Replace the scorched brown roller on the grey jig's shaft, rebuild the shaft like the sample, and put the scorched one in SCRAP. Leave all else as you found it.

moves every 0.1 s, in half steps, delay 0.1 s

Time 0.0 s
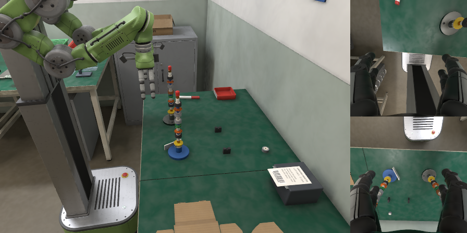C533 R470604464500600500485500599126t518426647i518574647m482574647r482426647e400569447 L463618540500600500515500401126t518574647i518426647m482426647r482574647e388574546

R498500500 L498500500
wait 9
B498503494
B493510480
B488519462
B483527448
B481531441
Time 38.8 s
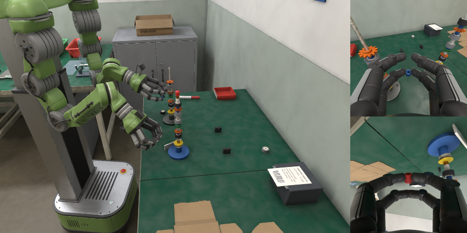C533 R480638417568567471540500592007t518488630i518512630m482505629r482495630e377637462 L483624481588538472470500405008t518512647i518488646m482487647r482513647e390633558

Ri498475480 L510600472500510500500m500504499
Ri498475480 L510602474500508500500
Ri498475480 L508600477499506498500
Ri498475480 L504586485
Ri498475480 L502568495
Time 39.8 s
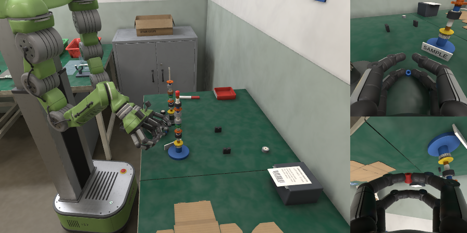C533 R480638417568567471540500592007t518488630i518512630m482505629r482495630e377637462 L486663472586537465462500407013t518514647i518486646m482487646r482513646e390639559

Ri498475480 Lt500501500m500497500r500503500
Ri498475480
Ri498475480 Lm500498501r500502501
Ri498475480 Lm500498501r500501501
Ri498475480 Lr500501501
Ri498475480 L499492503t500503500i500498500m500496501r500504501
Ri498475480 L497476503m500496501
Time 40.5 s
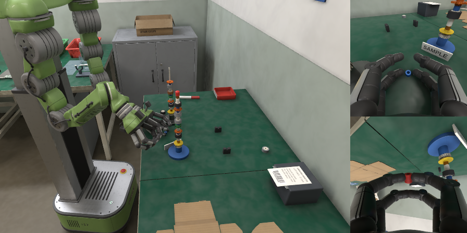C533 R480638417568567471540500592007t518488630i518512630m482505629r482495630e377637462 L486663472586537465462500407018t518517647i518483646m482483647r482517646e390639559

Ri498475480 L493452509i500498500m500498500
Ri498475480 L487426521500498500500r500501500
Ri498475480 L485414535500494500500t500505500i500495501m500496500r500504500
Ri498475480 L482412545500490500500t500509500i500490500m500491500r500509500
Ri498475480 L483414551500488500500
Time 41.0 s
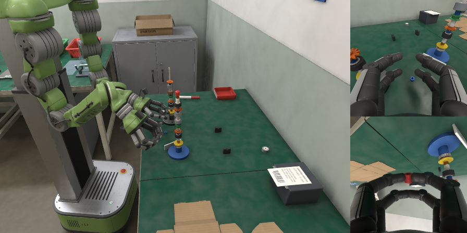C533 R480638417568567471540500592007t518488630i518512630m482505629r482495630e377637462 L483646478587538467465500406028t518522647i518479647m482478647r482522647e388637561

Ri498475480 L484416553500486500500e493492509
Ri498475480 L484416553500484500500e498494505
Ri498475480 L484414553500484500500
Ri498475480 L487414551500484500500
Ri498475480 L494416551500486500500
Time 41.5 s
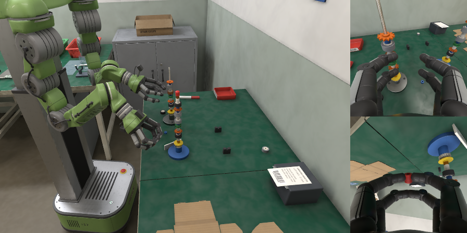C533 R480638417568567471540500592007t518488630i518512630m482505629r482495630e377637461 L480626491590538477475500403042t518529647i518471647m482471647r482529647e386634565

Ri498475480 L508426544502490499500
Ri498475480 L527444532
Ri498475480 L542468517
Ri498475480 L553490501
Ri498475481 L548500495
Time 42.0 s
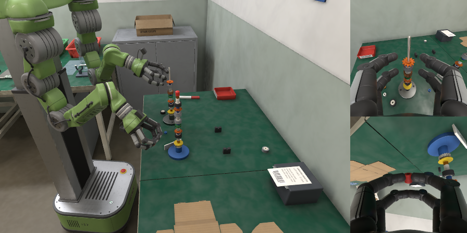C533 R480638417568567471540500592007t518488630i518512630m482505629r482495630e377637461 L484610500591538483481500402042t518529647i518471647m482471647r482529647e389631560

Ri498475481 L531500495
Ri498475480 L514498498
Ri498475480
Ri498475480 L498498501
Ri497475481
Ri497475481
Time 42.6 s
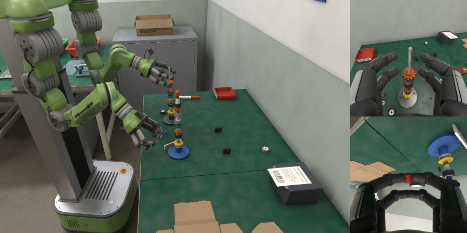C533 R480638417568567471540500592007t518488630i518512630m482505629r482495630e377637461 L492610499591538483482500402042t518529647i518471647m482471647r482529647e393631555

Ri497475480 L497500499t500494500i500505500m500506500r500494500
Ri497475480 L496502500
Ri497475480 L496502500t500494500i500505500m500506500r500494500
Ri497475481 Li500505500m500504500r500496500
Ri497475481 L498500501t500496499i500505499m500506498r500494498
Ri497475480 Lt500495498i500506498m500508497r500492497
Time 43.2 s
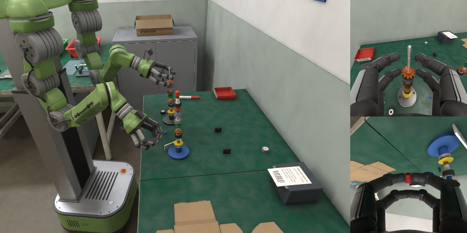C533 R480638417568567471540500592007t518488630i518512630m482505629r482495630e377637461 L492610499591538483482500402029t518522647i518477646m482477647r482523647e393631556

Ri497475480 L498490501t500501500i500501500m500501500r500498500
Ri497475481 L498472501t500502501i500499501m500501500
Ri497475481 L496446502
Ri497475481 L496424502
Ri497475480 L498416501m500503500
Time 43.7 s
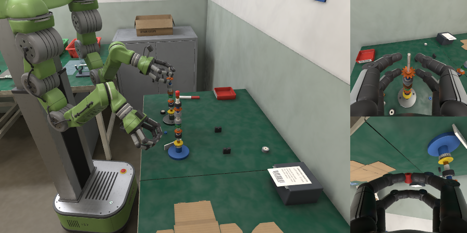C533 R480638417568567471540500592007t518489630i518512630m482505629r482495630e377637461 L492604499591538483482500402026t518521647i518479646m482477647r482522647e395630553

Ri497475480 L498418501r500497499
Ri497475481 L492440508
Ri497475481 L483472516m500503499
Ri497475481 L470510531r500497499
Ri497475480 L454542546499498498500m500504499
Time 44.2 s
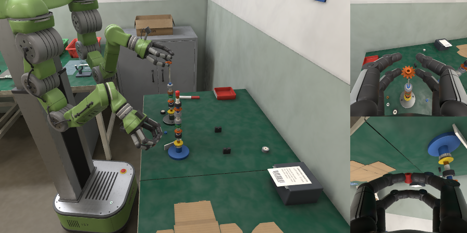C533 R480638417568567471540500592007t518489630i518512630m482505629r482495630e377637461 L490588500591538483482500402026t518521647i518479647m482478647r482522647e400623547

Ri497475480 L450568550499496498500m500504499
Ri497475481 L457584547500494500500r500496499
Ri497475481 L469594540500494500500
Ri497475481 L479600531500494500500
Ri497475480 L486604523500494500500m500504498
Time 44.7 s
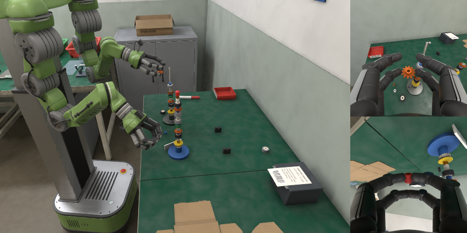C533 R480638417568567471540500592007t518489630i518512630m482505629r482495630e377637461 L480606512592537486485500401026t518521647i518479647m482478647r482522647e383631566

Ri497475480 L493606518500494500500m500505498
Ri497475481 L499606513500494500500
Ri497475481 L506608508500494500500r500495498
Ri497475481 L509608505
Ri497475480 L508606503500498500500
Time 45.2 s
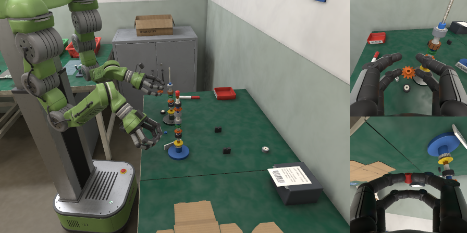C533 R480638417568567471540500592007t518489630i518512630m482505629r482495630e377637461 L479635517592537491490500400026t518521647i518479647m482478646r482522647e373633578

Ri497475480 L503596503
Ri497475481 L501580502m500505499r500495499
Ri497475481 L500554500
Ri497475481 L498530501
Ri497475480 L498512501t500506500i500494500m500499499r500500499
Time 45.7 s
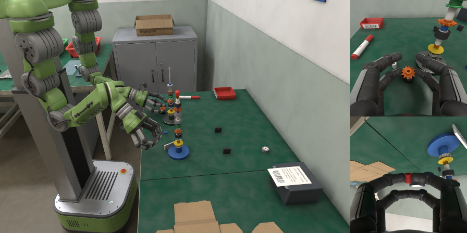C533 R480638417568567471540500592007t518489630i518512630m482505629r482495630e377637461 L481658517593537492491500400026t518521647i518479647m482478647r482522646e371635580

Ri497475480 L498504501r500501499
Ri497475481 L498502501t500504500m500498499r500502499
Ri497475481 Lm500498500r500502500
Ri497475481 Lm500497501r500503501
Ri497475480
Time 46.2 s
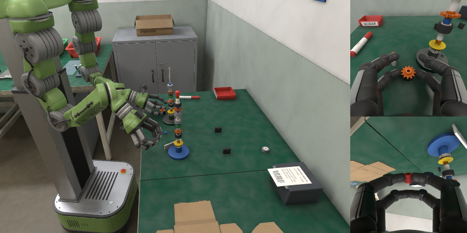C533 R480638417568567471540500592007t518489630i518512630m482505629r482495630e377637461 L480660517592537492491500400037t518526647i518473647m482476646r482524646e371635580

Ri497475480
Ri497475481 Lr500501500
Ri497475481 L500496500t500502500i500498500m500497500r500503500
Ri497475481 L498482501t500503500r500503500
Ri497475480 L496464500
Ri497475480 L492438492
Ri497475481 L490416482500502500500t500496500i500503500m500503500r500497500
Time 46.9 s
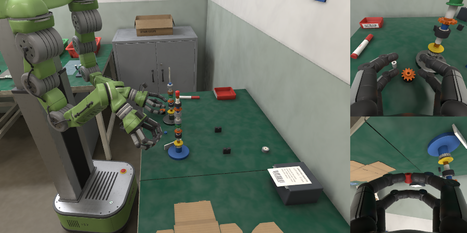C533 R480638417568567471540500592007t518488630i518512630m482505629r482495630e377637461 L480656517592537492491500400042t518529647i518472647m482472647r482528647e371634580

Ri497475481 L491406474500504500500t500494500i500505500m500505500r500495500
Ri497475480 L493404468500506500500t500494500i500505500m500505500r500495500
Ri497475480 L495404467500508500500t500494500i500505500m500505500r500495500
Ri497475481 L495404467500508500500i500505500m500505500r500495500
Ri496475481 L500404465500508500500t500496499i500505499m500505499r500495499
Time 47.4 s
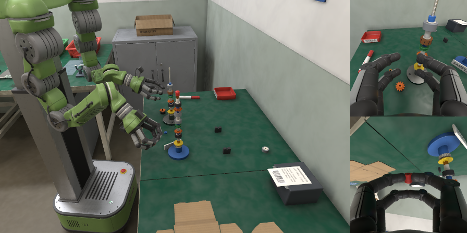C533 R480638417568567471540500592007t518488630i518512630m482505629r482495630e377637461 L478632510592537488487500401030t518522647i518477647m482477647r482523647e377633576

Ri496475480 L509410466500506500500t500499500i500502500m500502500r500498500
Ri496475480 L523428468500504500500i500501500m500501500
Ri496475480 L538448473e543500438
Ri496475481 L551476482e539502448
Ri496475481 L556494489e532500462
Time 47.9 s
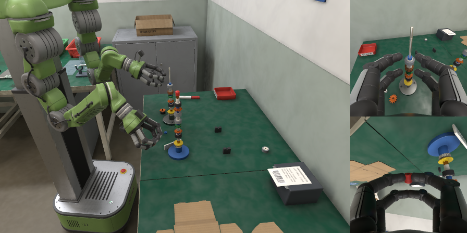C533 R480638417568567471540500592007t518488630i518512630m482505629r482495630e377637461 L483611501591538483482500402023t518519647i518480646m482480646r482520646e388632561

Ri496475480 L541502493e521500478
Ri496475480 L523502499e510500489
Ri496475480 L507502501e503500497
Ri496475481 Le500500500
Ri496475481
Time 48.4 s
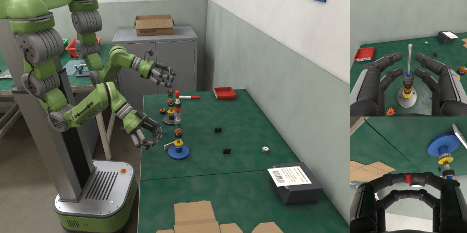C533 R480638417568567471540500592007t518488630i518512630m482505629r482495630e378637461 L492611499591538483482500402023t518519647i518481646m482481646r482520647e393632555

Ri496475480
Ri496475480 Lt500497500i500502500m500502500r500497500
Ri496475480 L498500501t500494500i500504500m500505500r500495500
Ri496475481 L496502500i500504500r500495500
Ri496475481 Lt500496500i500505500m500505500r500495500
Ri496475480 Lt500499500i500502500m500501500r500499500
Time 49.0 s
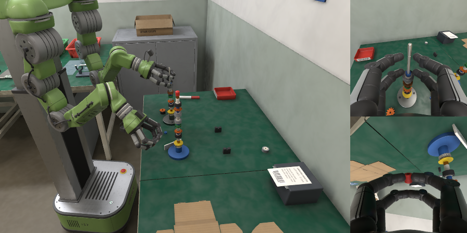C533 R480638417568567471540500592007t518488630i518512630m482505629r482495630e378637461 L492611499591538483482500402016t518515647i518483646m482483646r482517647e393633556

Ri496475480 Lt500495498i500505498m500505498r500495498
Ri496475480 L499496503t500499500i500502500m500502500r500498500
Ri496475481 L498482501t500498499i500503499m500503499r500496499
Ri496475481 L498462501t500497499i500504499m500506498r500494498
Ri496475480 L498438501t500501500i500500501m500501500r500499500
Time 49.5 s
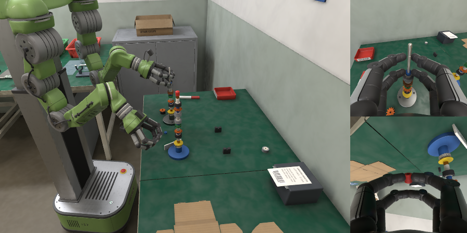C533 R480638417568567471540500592007t518488630i518512630m482505629r482495630e378637461 L492610499591537483482500402007t518511646i518488646m482487646r482513646e393632555

Ri496475480 L498420501t500502501
Ri496475480 L497414499
Ri496475480 L496418500m500502500
Ri496475480 L493438499
Ri496475480 L485470496r500498500
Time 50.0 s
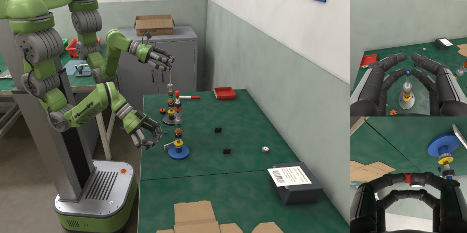C533 R480638417568567471540500592007t518488630i518512630m482505629r482495630e378637461 L492590499591537483482500402008t518512646i518488647m482487647r482513647e401625546

Ri496475480 L468508488500502500500m500502500
Ri496475480 L453540477500504500500
Ri496475480 L449566472500506500500m500503500
Ri496475480 L452582469500510500500m500503499r500497499
Ri496475480 L462590468500512500500
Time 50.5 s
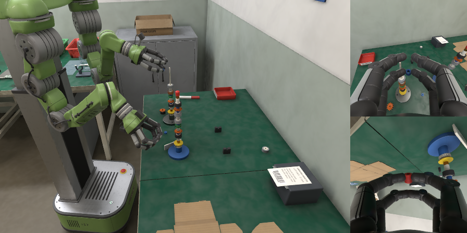C533 R480638417568567471540500592007t518488630i518512630m482505629r482495630e378637461 L483595494591538481479500402008t518512646i518488647m482487647r482513647e396627549

Ri496475480 L472592471500512500500
Ri496475480 L481596471498512501500
Ri496475480 L487598471498512501500
Ri496475480 L492598471500512500500r500496499
Ri496475480 L496598471500512500500m500503498
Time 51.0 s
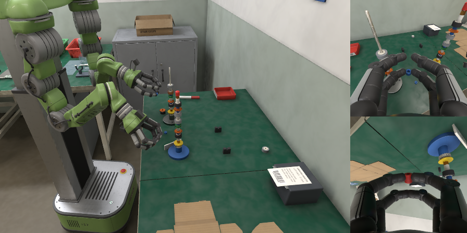C533 R480638417568567471540500592007t518488630i518512630m482505629r482495630e378637461 L476618486588538472470500405008t518512646i518488647m482488647r482513647e388634562

Ri496475480 L499598472500512500500r500496498
Ri496475480 L501598473499512498500
Ri496475480 L503598477
Ri496475480 L503596481498506501500
Ri496475480 L502582488
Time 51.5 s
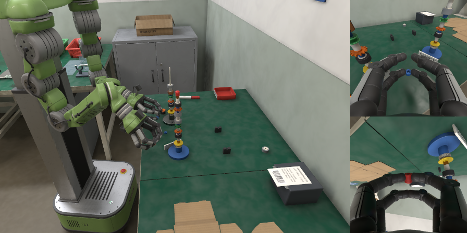C533 R480638417568567471540500592007t518488630i518512630m482505629r482495630e378637461 L476645478585537464461500408008t518512646i518488647m482487646r482512647e386638566

Ri496475480 L500564496m500504499
Ri496475480 L499538498
Ri496475480 L498518501t500503500i500497500m500501499r500500499
Ri496475480 L499508503t500505500i500495500m500498499r500502499
Ri496475480 Lm500497499r500503499
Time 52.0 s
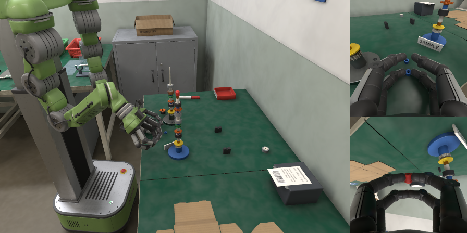C533 R480638417568567471540500592007t518488630i518512630m482505629r482495630e378637461 L477662475585537462459499409008t518512647i518488647m482487647r482512646e385639566

Ri496475480 L498500501r500503500
Ri496475480 Lm500497501
Ri495475480 Lr500502501
Ri495475480
Ri495475480 L498496501t500503500i500497500m500495501r500503501
Ri495475480 L496482502r500503500
Ri495475480 L496460506
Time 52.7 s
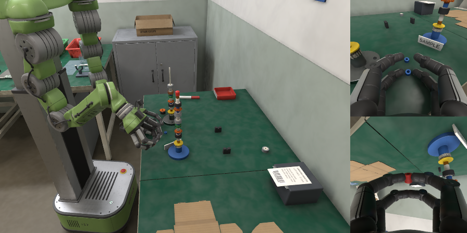C533 R480638417568567471540500592007t518488630i518512630m482505629r482495630e378637461 L476663475584538462459499409019t518517647i518483647m482483646r482517647e385639566

Ri495475480 L495434519502496499500t500506500i500493500m500493500r500507500
Ri495475480 L496414532500494500500t500508500i500492500m500493500r500508500
Ri495475480 L497408543500488500500t500506500
Ri495475480 L498410551500482500500
Ri495475480 L500412555500480500500
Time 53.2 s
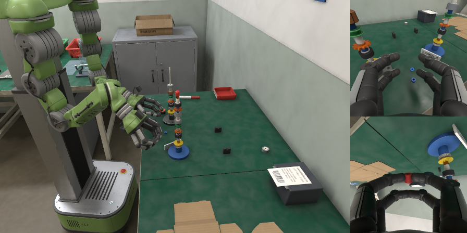C533 R480638417568567471540500592007t518488630i518512630m482505629r482495630e378637461 L476647480585538464462500408035t518526647i518475647m482475647r482525647e384637568

Ri495475480 L502412556502478499500
Ri495475480 L506410554501480497500
Ri495475480 L511414552499482498500e510494478
Ri495475480 L527428543500488500500e513496470
Ri495475480 L543446529e521496463
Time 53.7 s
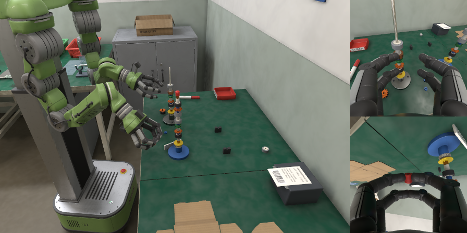C533 R480638417568567471540500592007t518488630i518512630m482505629r482495630e378637461 L477621496591537481479500402038t518527647i518473647m482473647r482527647e385634567

Ri495475480 L556470513
Ri495475480 L558492499
Ri495475480 L545500494
Ri495475480 L524502496
Ri495475480 L508500499
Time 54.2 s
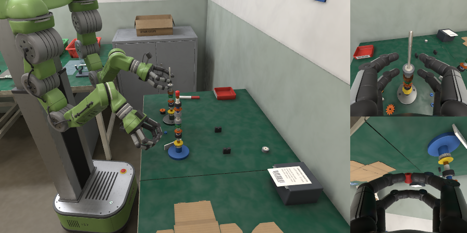C533 R480638417568567471540500592007t518488630i518512630m482505629r482495630e378637461 L490614499591538483481500402038t518527647i518473647m482473647r482527647e391634557

Ri495475480
Ri495475480
Ri495475480
Ri495475480 Lt500497500i500503500m500503500r500497500
Ri495475480 L500502500t500495500i500505500m500506500r500495500
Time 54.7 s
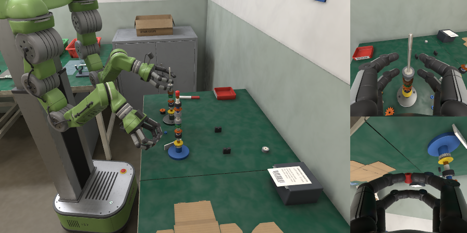C533 R480638417568567471540500592007t518488630i518512630m482505629r482495630e378637461 L492615499591538483482500402038t518527647i518473647m482473647r482527647e392634557

Ri495475480 L500504500t500495500i500505500
Ri495475480 L498504501t500495500i500505500m500505500r500495500
Ri495475480 Lt500498499i500504499m500504499r500497499
Ri495475480 Lt500495499i500508498m500508498r500493498
Ri495475480 L498494501t500496499r500493498
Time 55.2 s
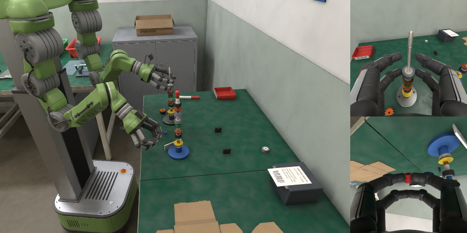C533 R480638417568567471540500592007t518488630i518512630m482505629r482495630e378637461 L492615499591538483482500402024t518520646i518480646m482480647r482521646e391634557

Ri495475480 L498480501m500507498
Ri495475480 L498460501t500502501i500497501m500501500r500499501
Ri495475480 L498436501
Ri495475480 L497418499
Ri495475480 L497410499r500497500
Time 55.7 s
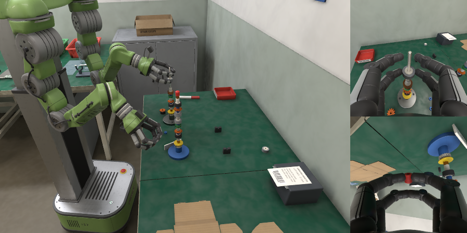C533 R480638417568567471540500592007t518488630i518512630m482505629r482495630e378637461 L492607499591537483481500402020t518518646i518483646m482480647r482521647e394632554

Ri495475480 L496412500
Ri495475480 L496424502r500497499
Ri495475480 L492444501r500497499
Ri495475480 L475480507
Ri495475480 L457518512m500503499r500496499
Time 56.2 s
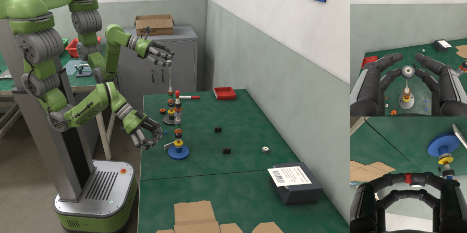C533 R480638417568567471540500592007t518488630i518512630m482505629r482495630e378637461 L491586498591538483481500402022t518519646i518481646m482480647r482520647e403624544

Ri495475480 L443552514500502500500
Ri495475480 L438574514
Rt501516488i495475480 L446588510500504500500r500496498
Ri495475480 L457596508500506500500m500504499
Rt500516489i495475481 L470602502500506500500
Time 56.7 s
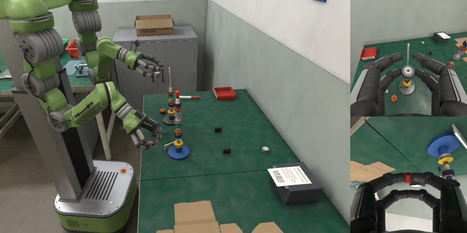C533 R480638417568567471540500592007t519488630i518512630m482505629r482495630e378637461 L478601501591537481480500402022t518519646i518481646m482480647r482520647e389631559

Rt499516490i495475480 L479604496500506500500
Ri495475480 L484604494500506500500m500505499r500496499
Ri495475480 L490604491500506500500
Ri495475480 L496606491500504500500
Ri495475480 L500606491500504500500m500505498
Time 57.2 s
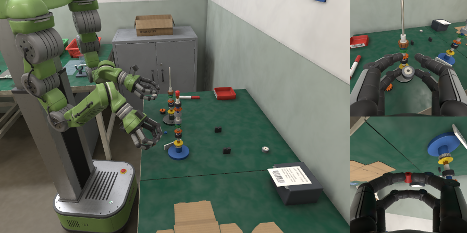C533 R480638417568567471540500592007t519489630i518512630m482505629r482495630e378637461 L473632500590537476474500403022t518519646i518481646m482480647r482520646e379634576

Ri495475480 L500604491500504500500
Ri495475480 L500602491m500506498
Ri495475480 L500586496500502500500r500495499
Ri495475480 L499566498
Ri495475480 L498540501
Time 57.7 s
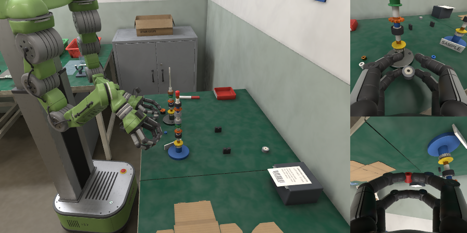C533 R480638417568567471540500592007t519489630i518512630m482505629r482495630e378637461 L473658498589537474472500404022t518519646i518481646m482480647r482520647e377636579

Ri495475480 L498520501t500503500i500496500m500502499r500498499
Ri495475480 L498508501t500506500i500494500m500499499r500501499
Ri495475480 L498504501t500505500m500498499r500502499
Ri495475480 Lm500498499r500502499
Ri495475480 Lm500498500r500502500
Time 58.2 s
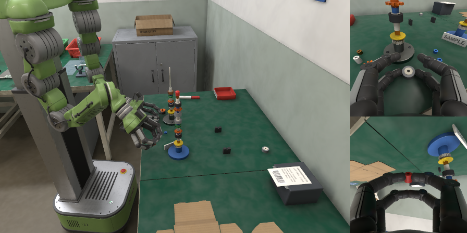C533 R480638417568567471540500592007t519489630i518512630m482505629r482495630e378637461 L473663498589537474472500404032t518524647i518476646m482479646r482521646e377637579

Ri495475480 Lm500497501r500503500
Ri495475480
Ri495475480 L500496500t500502500i500497500m500496500r500505500
Ri496475480 L498482501m500496500
Ri496475480 L496460502t500497500i500502500m500502500r500499501
Ri496475480 L498432505t500495500i500504500r500497501
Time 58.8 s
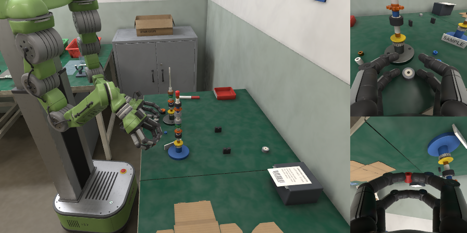C533 R480638417568567471540500592007t519489630i518512630m482505629r482495630e378637461 L473660498589537474472500404037t518526647i518473646m482474646r482526646e377637580

Ri496475480 L501408508500496500500t500495500m500504500
Ri496475480 L506398508500492500500t500497500i500504500m500504500r500495500
Ri496475480 L510396509500490500500r500497499
Ri496475480 L517396508500488500500t500495499i500506499m500506499r500493498
Ri496475480 L523400508500488500500t500499500i500501500m500500501r500499500
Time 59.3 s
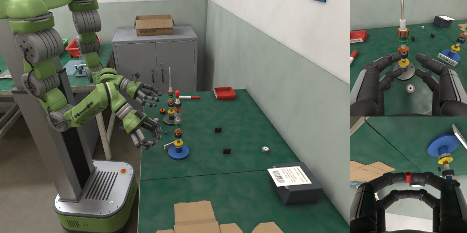C533 R480638417568567471540500592007t519489630i518512630m482505629r482495630e378637461 L475635500590538479477500403025t518520646i518479646m482480646r482521646e379635576

Ri496475480 L537416504500492500500t500496499i500505499m500505499r500495499
Ri496475480 L550436500t500502501i500499501m500499501r500501501
Ri496475480 L559466494
Ri496475480 L560490492
Ri496475480 L543500494t500501500m500499500
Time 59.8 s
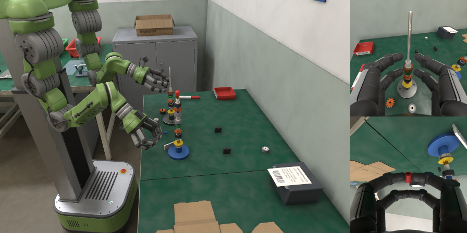C533 R480638417568567471540500592007t519489630i518512630m482505629r482495630e378637461 L486619500591538483482500402021t518519647i518481646m482482647r482518646e387634562

Ri496475480 L523500499
Ri496475480 L509500500
Ri496475480
Ri496475480
Ri496475480
Ri496475480 L497500499t500497500i500503500m500503500r500498500
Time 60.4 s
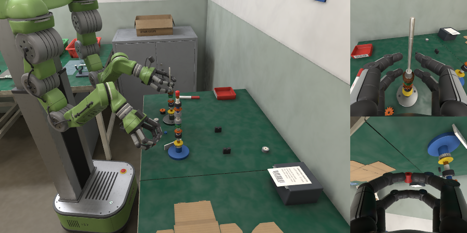C533 R480638417568567471540500592007t519489630i518512630m482505629r482495630e378637461 L492619499591538483482500402023t518519647i518481647m482481647r482519646e390635558

Ri496475480 L497502499t500495500i500505500m500505500r500496500
Ri496475480 L496504500t500495500i500505500m500505500r500495500
Ri496475480 Lt500495500i500505500m500505500r500495500
Ri497475480 Lt500498499i500503499m500502499r500498499
Ri497475480 Lt500495498i500508497m500508497r500494498
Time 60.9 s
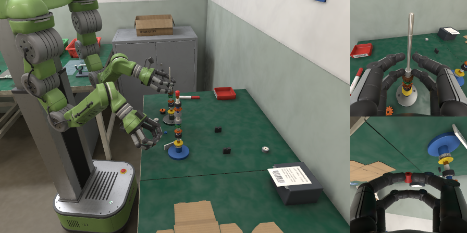C533 R480638417568567471540500592007t519489630i518512630m482505629r482495630e378637461 L492620499591538483482500402011t518513647i518486647m482486647r482514646e390635558

Ri497475480 L498496501t500495498r500494498
Ri497475480 L498480501
Ri497475480 L498460501
Ri497475480 L498438501e523492473
Ri497475480 L498420501t500504502i500495503m500500501r500499501e534488463
